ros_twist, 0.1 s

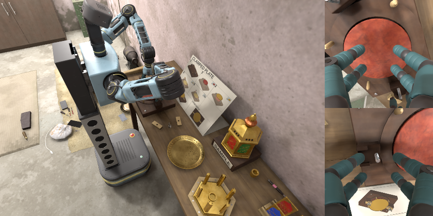R 306 -125 111, 1 12 -99, 6 99 12, 42, tips 18 -29 131, 19 29 131, -19 29 131, -19 -29 131. L 315 16 105, -1 -2 -100, 86 -51 1, 42, tips 19 29 131, 19 -29 131, -19 -29 131, -19 28 131. Base. Camera -13 -878 896, 28 61 -74, 91 -42 0

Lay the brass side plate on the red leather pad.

right_twist: {linear: {x: 0.001, y: 0.016, z: 0.002}, angular: {x: -0.03, y: 0.00, z: 0.00}}
right_gripper: {position: 0.042}
right_thumb: {thumb_x: 0.000, thumb_y: 0.000, thumb_z: 0.000}
right_index: {index_x: 0.000, index_y: 0.000, index_z: 0.000}
right_middle: {middle_x: 0.000, middle_y: 0.000, middle_z: 0.000}
right_ring: {ring_x: 0.000, ring_y: 0.000, ring_z: 0.000}
left_twist: {linear: {x: 0.001, y: 0.016, z: -0.001}, angular: {x: -0.03, y: 0.00, z: 0.00}}
left_gripper: {position: 0.042}
left_thumb: {thumb_x: 0.000, thumb_y: 0.000, thumb_z: 0.000}
left_index: {index_x: 0.000, index_y: 0.000, index_z: 0.000}
left_middle: {middle_x: 0.000, middle_y: 0.000, middle_z: 0.000}
left_ring: {ring_x: 0.000, ring_y: 0.000, ring_z: 0.000}
cmd_vel: {linear: {x: -0.005, y: -0.061}, angular: {z: 0.00}}
